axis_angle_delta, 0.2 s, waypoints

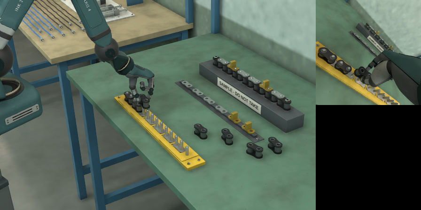R 478 -169 95, -1 -3 -100, 93 -36 0, 11, tips 15 30 124, 15 66 125, 7 44 63. Base. Camera -571 -1299 950, 61 62 -50, 69 -72 -5

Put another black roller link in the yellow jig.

position: 0.3 -0.1 -1.0; rotation: -0.62 -0.33 0.71 2.0; gripper: 0.0; thumb: 0.1 0.8 -0.2; index: 0.1 -0.8 -0.2; middle: 0.0 0.0 0.0
base: 0.0 0.0 -0.1
